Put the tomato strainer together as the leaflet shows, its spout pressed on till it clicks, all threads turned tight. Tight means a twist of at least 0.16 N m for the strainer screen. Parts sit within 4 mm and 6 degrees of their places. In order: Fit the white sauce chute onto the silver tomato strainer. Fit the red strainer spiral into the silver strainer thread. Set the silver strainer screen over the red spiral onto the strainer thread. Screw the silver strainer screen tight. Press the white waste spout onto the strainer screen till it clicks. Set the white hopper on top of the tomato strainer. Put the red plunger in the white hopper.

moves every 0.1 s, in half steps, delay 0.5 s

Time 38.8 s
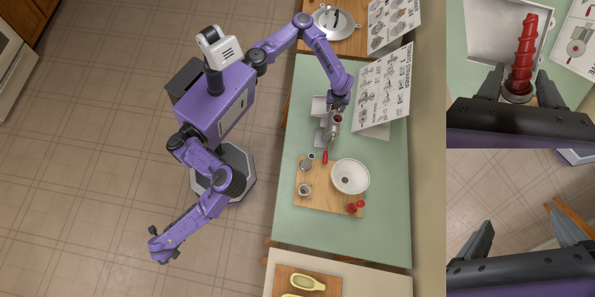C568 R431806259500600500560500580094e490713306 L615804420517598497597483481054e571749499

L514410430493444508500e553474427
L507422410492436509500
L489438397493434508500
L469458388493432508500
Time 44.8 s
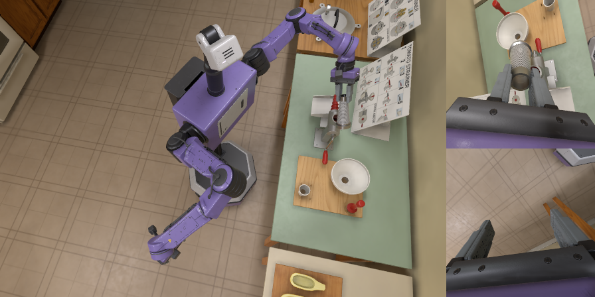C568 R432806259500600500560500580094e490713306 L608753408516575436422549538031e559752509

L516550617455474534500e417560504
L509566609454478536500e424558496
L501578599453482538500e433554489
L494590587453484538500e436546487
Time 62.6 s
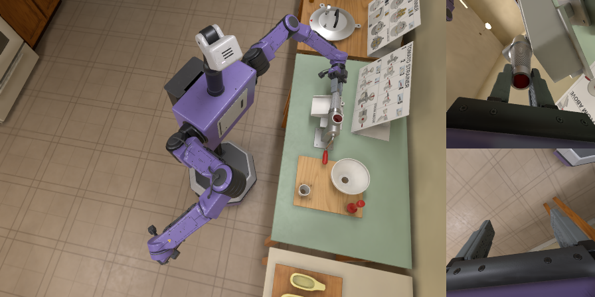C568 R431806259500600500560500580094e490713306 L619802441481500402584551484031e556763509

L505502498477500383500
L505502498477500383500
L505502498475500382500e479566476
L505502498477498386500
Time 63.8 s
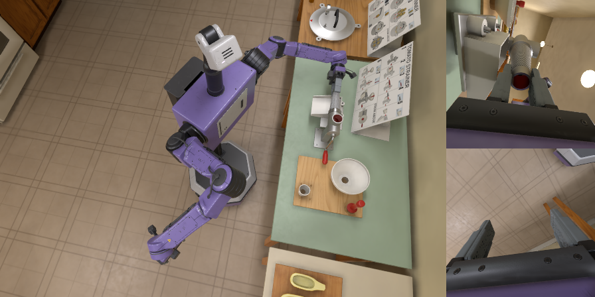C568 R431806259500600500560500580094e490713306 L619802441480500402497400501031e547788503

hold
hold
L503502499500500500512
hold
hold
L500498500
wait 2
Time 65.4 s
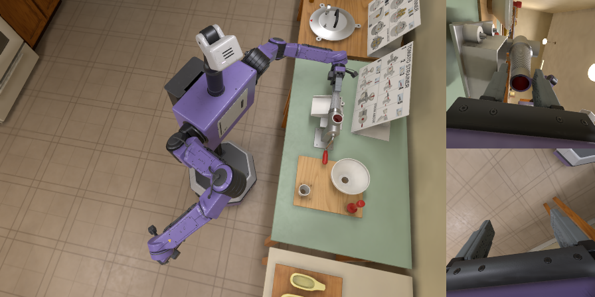C568 R431806259500600500560500580094e490713306 L619802441481500402495400501042e547788503

L466424407541494528500
L459446387541492528500
L455466378541490528500
L456478376541486528500
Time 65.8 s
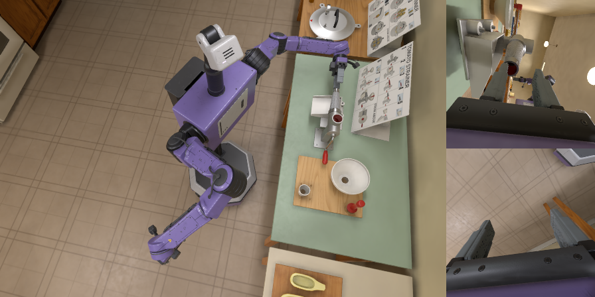C568 R432805259500600500560500580094e490713306 L621792452482508402501400491042e547778509

L455486373541484525500
L453492372541482525500
L453496372542480524500
L453502372540478523500
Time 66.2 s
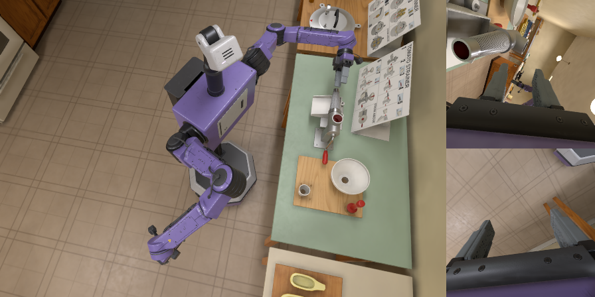C568 R431806259500600500560500580094e490713306 L615779434482531407520408465042e546771512

L454504370541476521500
L453506372539476520500
L455510373540474518500
L457514374538470517500
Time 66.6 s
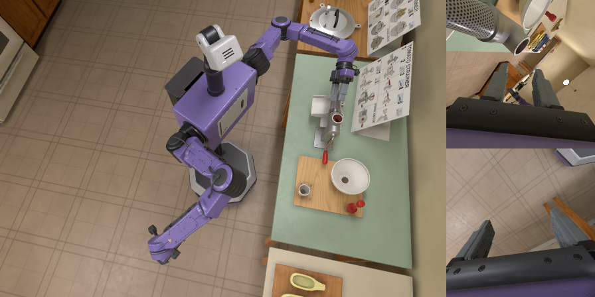C568 R431806259500600500560500580094e490713307 L606776410484553417540426446042e555760511

L457520374539468516500
L456526376539468513526
L458538380540468511500
L461550383539466508500
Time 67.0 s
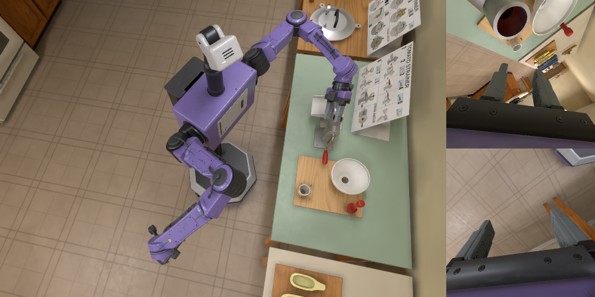C568 R431806259500600500560500580094e490713307 L597777386486571431558449436042e572743497

L462564389538464506500
L466576398538464506500
L468590406537462503500
L474600416537462500500
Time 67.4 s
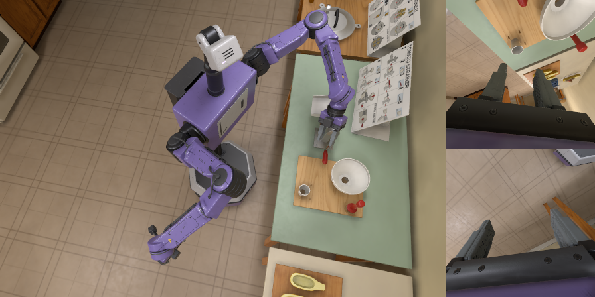C568 R431806259500600500560500580094e490713307 L588782362490586450574473439068e583723468

L478606430534464496500e455542348
L484606447532466495500
L493594468525472496500
L501576487519478495500
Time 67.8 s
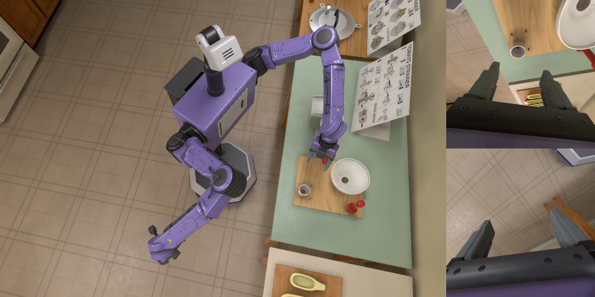C568 R431806259500600500560500580094e490713307 L580795341494596472587492452068e580715432

L506546497512486495500
hold
hold
hold
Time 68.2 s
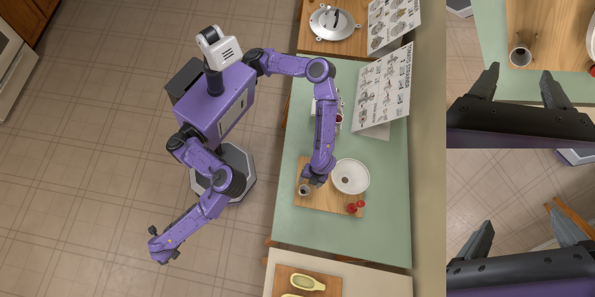C568 R431806259500600500560500580094e490713306 L575815329498600493596500472068e572725406

hold
hold
hold
hold
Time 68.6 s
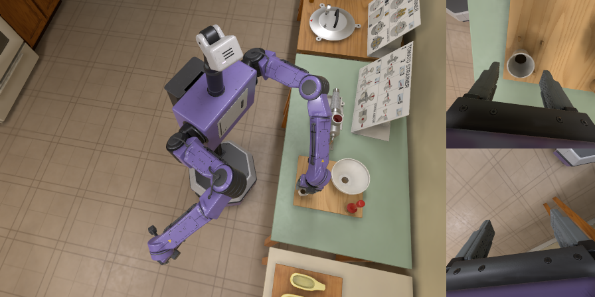C568 R431806259500600500560500580094e490713306 L576823328500600501598500480068e570729402

hold
L500520500
L500542500499500502500
L499556502
L500552500
L500544500
L499536502
L499522502
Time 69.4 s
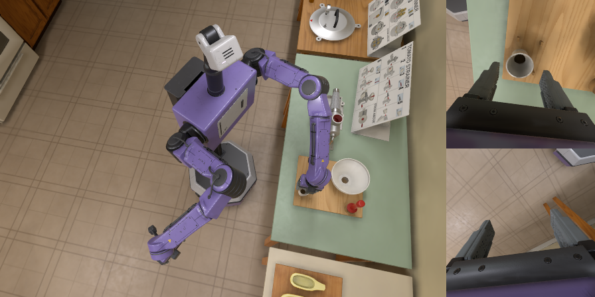C568 R431806259500600500560500580094e490713306 L576825328501600500598500480068e570731401

hold
hold
hold
L500500500500498500460
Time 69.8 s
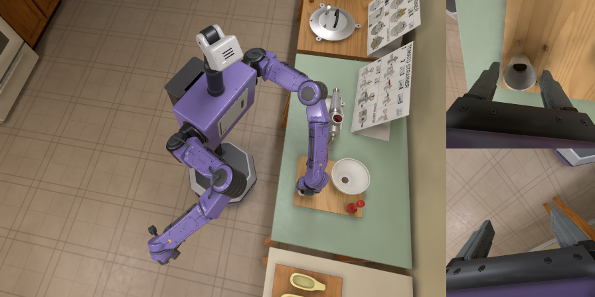C568 R431806259500600500560500580094e490713306 L576834328500600500598500480068e570736399

L500500500500498500460e504504505
L500500500500500500460
L502500501500500500490
L502500501500500500490
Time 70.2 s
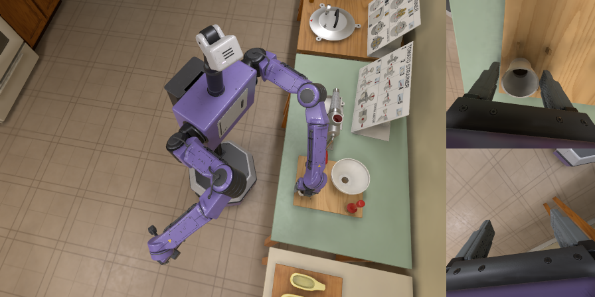C568 R431806259500600500560500580094e490713306 L576836328500600500598500480068e569737399

L500500500500500500490
hold
hold
hold
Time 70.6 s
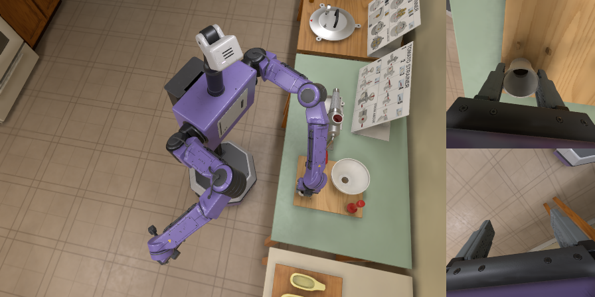C568 R431806259500600500560500580094e490713306 L576836328500600500598500481051e570737399

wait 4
L499500502
hold
hold
L500500500
hold
L500484500
L499454502
L505424512493506501500
L512402532483518502500
L518392549473530503500e550422611
L523384561469536503500e554434639
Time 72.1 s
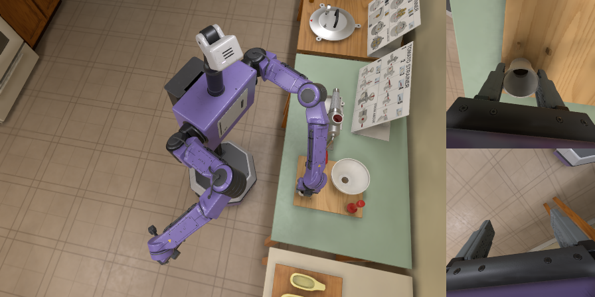C568 R431806259500600500560500580094e490713306 L576836328500600500598500481051e570737399

L524384567467538502500
L527384570465540501500
L527394578464540498500
L531404587462538494500
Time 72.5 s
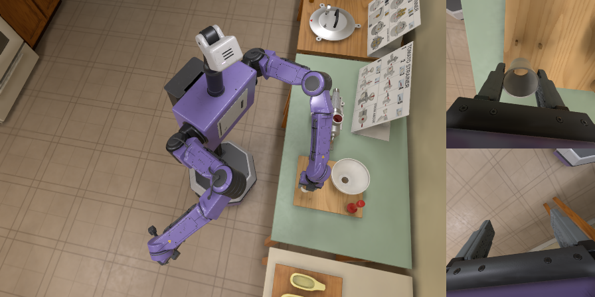C568 R431806259500600500560500580094e490713306 L577819332499600490596498471051e575723411

L534418598463536493500e508540684
L540432608462536490500e493566687
L542446616463536488500e475586677
L543456619462534485500e455602668
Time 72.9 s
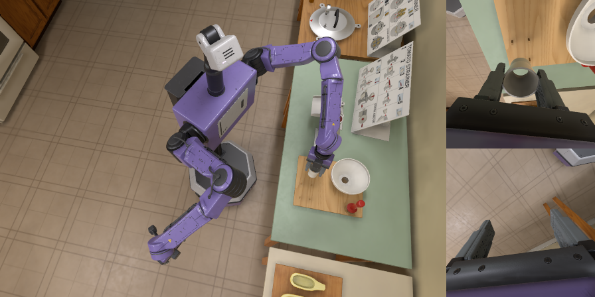C568 R432806259500600500560500580094e490713306 L582798346494595469586489450051e583716442

L544466621462532483500
L544474624462530483500
L544480624461530480500
L543486626461528480500
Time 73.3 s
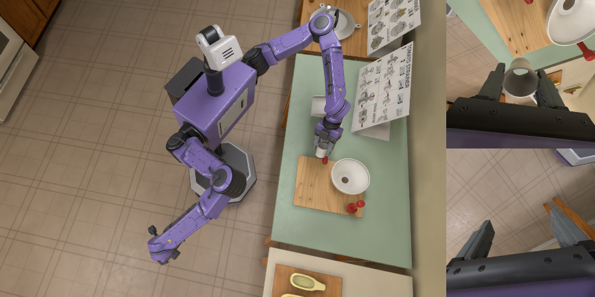C568 R431806259500600500560500580094e490713306 L589784365490585447571469437051e582726476

L545490627460526477500
L545494627460524477500
L547496628459522475500
L547498628460522473500
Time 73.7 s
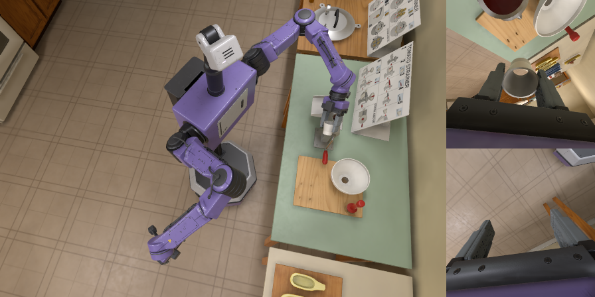C568 R431806259500600500560500580094e490713306 L597778388487570430553445435051e568747502

L547502628459520472500
L546506630459516472500
L544512629457514471500
L545520627458512469500
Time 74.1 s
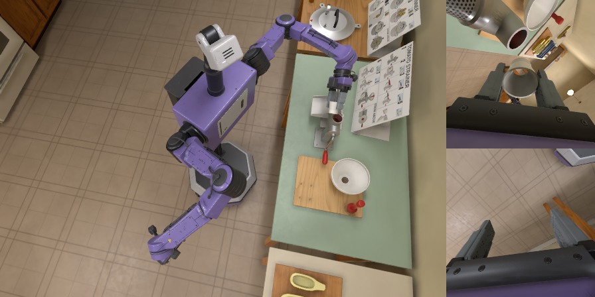C568 R431806259500600500560500580094e490713306 L606776412484552416533422446051e551764512

L541538618458510469500e509530484
L535564600458506469500
L525586569461504471500
L514596536468502475500
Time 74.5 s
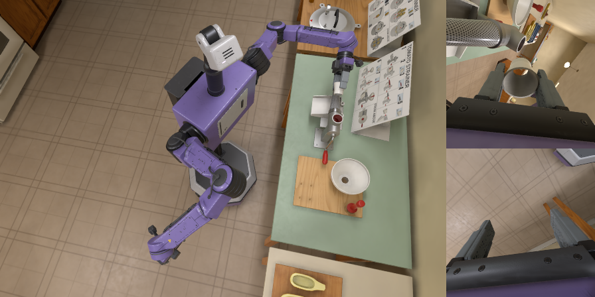C568 R431806259500600500560500580094e490713306 L614776436482530406512406467051e545773512

L506590506479500484500
L498576483491500492500
L496552479
L496526486
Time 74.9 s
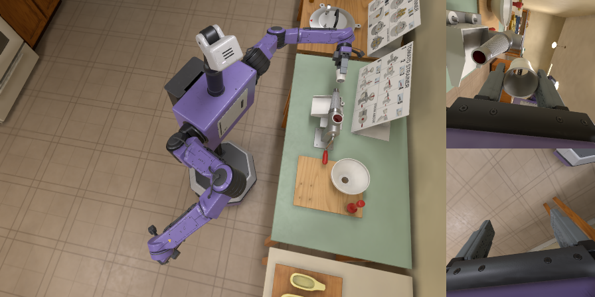C568 R431806259500600500560500580094e490713306 L621786455481507402491401494051e547779508

hold
hold
hold
L499500497
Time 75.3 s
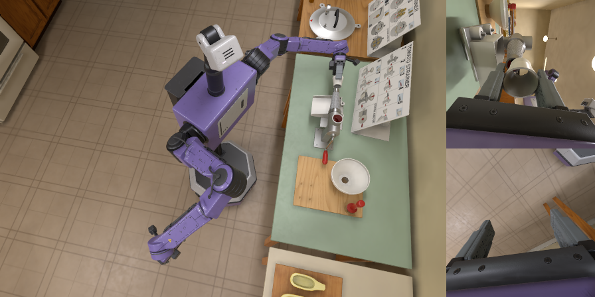C568 R432806259500600500560500580094e490713306 L621801454481499402484401504051e549785504

L498500495
L498500492
L496500491
L497500489
L497500489
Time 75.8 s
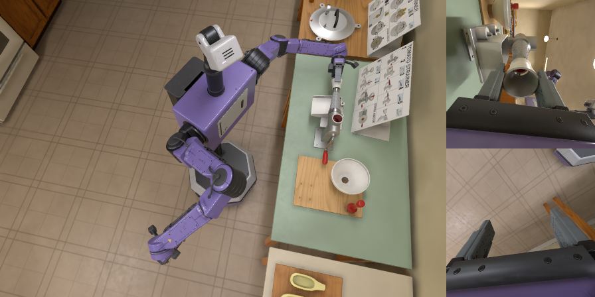C568 R431806259500600500560500580094e490713306 L621802453481500402484401503051e549785504

L497498489
L497500489
L499500490
L499500490
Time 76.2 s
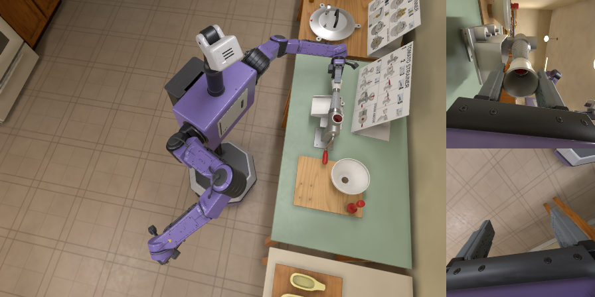C568 R431806259500600500560500580094e490713306 L621802452481500402484401503051e549786504

L498498492
hold
L500500500
hold
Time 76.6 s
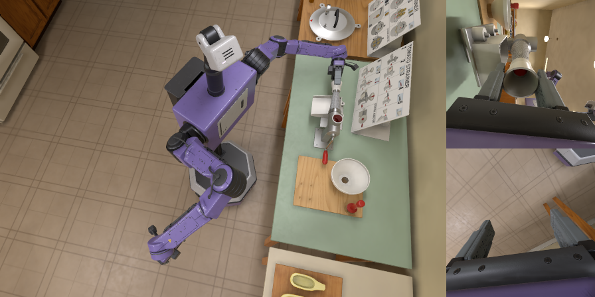C568 R431806259500600500560500580094e490713306 L620802450481500402484401503051e548786504

hold
hold
hold
hold
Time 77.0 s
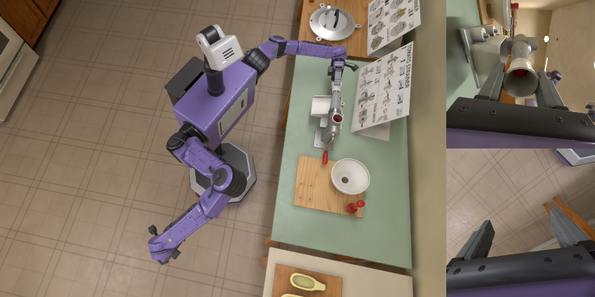C568 R432806259500600500560500580094e490713306 L620802449481500402484401503051e548786504

L498500496
L498498492
L497498489
L495498484
L495500481
L494498478
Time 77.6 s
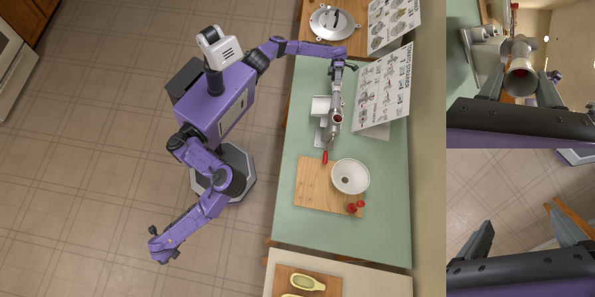C568 R431806259500600500560500580094e490713306 L620802449481500402484401503051e548786504

L495498476
R497504494
L495498476
hold
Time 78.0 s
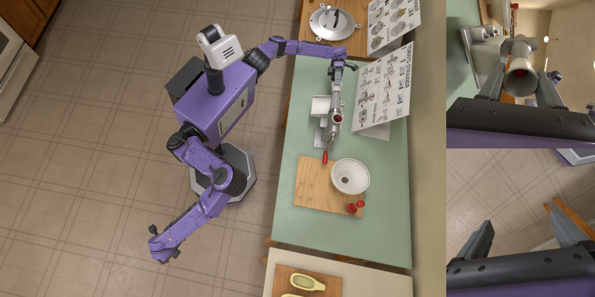C568 R432805260500600499560501580094e490713307 L620802449482499402484401504051e547787504

hold
L497498485
L498498492
L499498497
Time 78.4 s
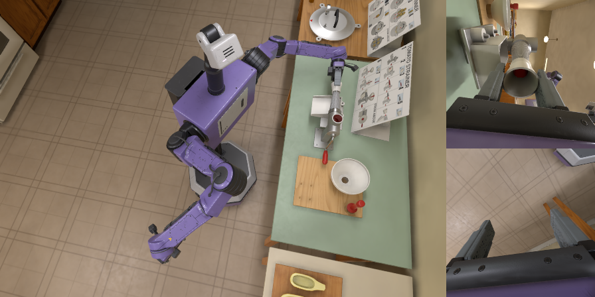C568 R432805260500600499560501580094e490713306 L620802449482500402484401503051e547787504

R501504494 L500498504
hold
R503500499 L500498504
hold
hold
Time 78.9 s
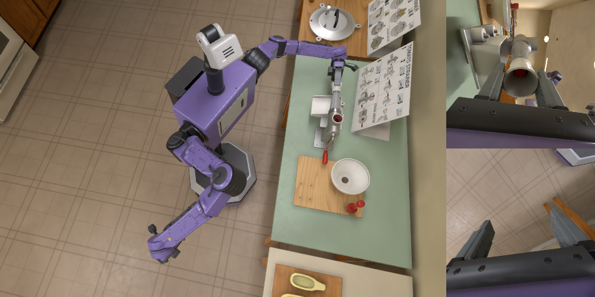C568 R431805260500600500560500580094e490713306 L620802449481500402484401503051e548786504

hold
hold
hold
hold
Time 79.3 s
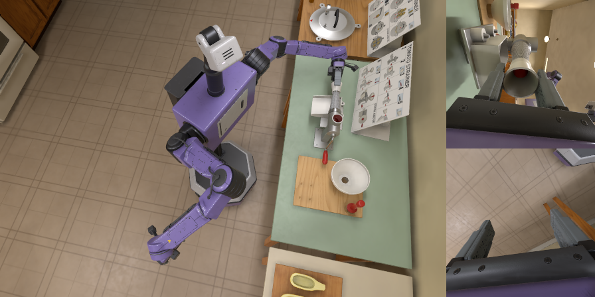C568 R431806259500600500560500580094e490713306 L620802449481500402484401503051e548786504

L499500502500500500500
hold
hold
hold
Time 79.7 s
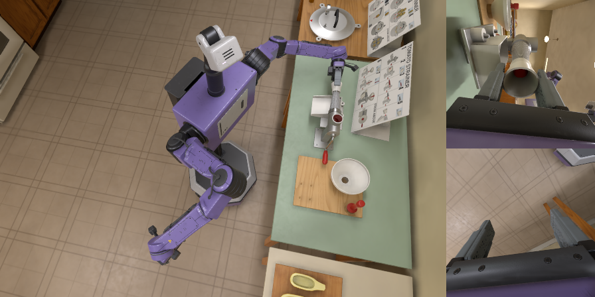C568 R432806259500600500560500580094e490713307 L620802449481500402484401503051e548786504

L500500500
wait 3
L499500502500500500513
hold
hold
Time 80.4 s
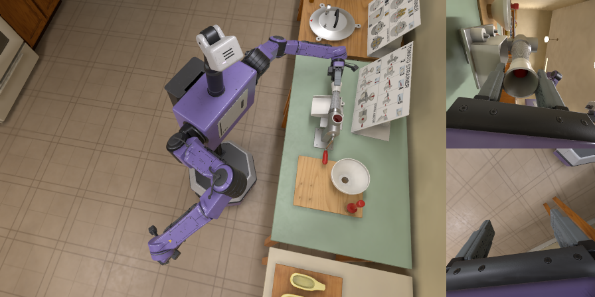C568 R432806259500600500560500580094e490713307 L620802449481500402484401503051e548786504

hold
hold
hold
L506498531
